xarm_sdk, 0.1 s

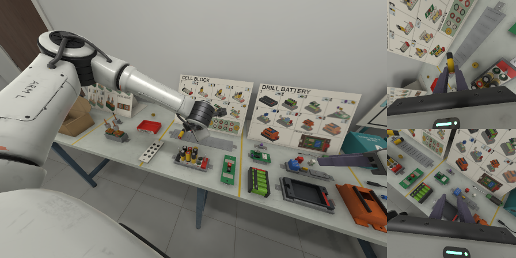R 557 -226 182, 45 36 -82, 63 -77 0, 36. L 554 255 134, 55 40 -73, -36 -68 -64, 20. Base. Head 27 40. Camera 146 39 514, 68 35 -64, 46 -89 0
right.set_servo_cartesian([556.7, -226.1, 182.1, 179.7, -34.9, 39.4])
right.set_gripper_position(237)
left.set_servo_cartesian([554.2, 254.7, 134.0, -138.9, -13.7, -39.3])
left.set_gripper_position(132)
base.move(0.0, 0.0, 0.0)
head.move(27.1, 39.9)

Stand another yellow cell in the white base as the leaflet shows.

right.set_servo_cartesian([556.7, -226.2, 182.4, 179.8, -35.0, 39.4])
left.set_servo_cartesian([536.8, 230.2, 143.0, -135.1, 1.9, -47.5])
left.set_gripper_position(0)
head.move(27.0, 39.9)
